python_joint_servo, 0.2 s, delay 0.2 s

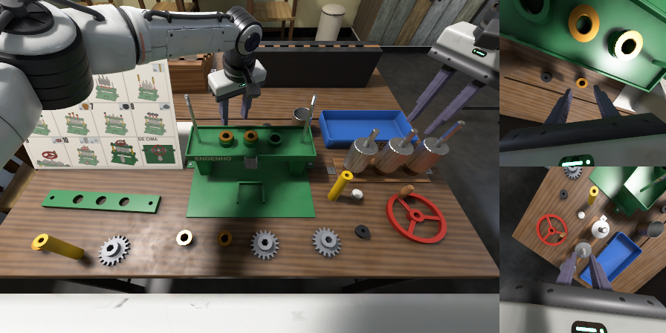R joints 123 57 -122 91 -73 86 -92, 481 -368 190, 0 0 -100, 86 50 0, 32. L joints 95 -1 -113 50 97 -74 81, 620 45 75, 19 11 -98, -50 86 1, 54. Torso joints 331. Base. Head 0 55. Camera 142 0 509, 57 0 -82, 0 -100 0
right.servo_j([2.141, 1.000, -2.136, 1.588, -1.271, 1.501, -1.609])
right.gripper.move(0.032)
left.servo_j([1.659, -0.017, -1.978, 0.868, 1.685, -1.287, 1.410])
left.gripper.move(0.054)
torso.move(0.331)
base.move(0.000, 0.000, 0.000)
head.move(0.000, 0.961)

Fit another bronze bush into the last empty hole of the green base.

right.servo_j([2.139, 1.000, -2.137, 1.588, -1.272, 1.498, -1.608])
left.servo_j([1.628, -0.026, -2.003, 0.852, 1.675, -1.245, 1.414])
torso.move(0.332)
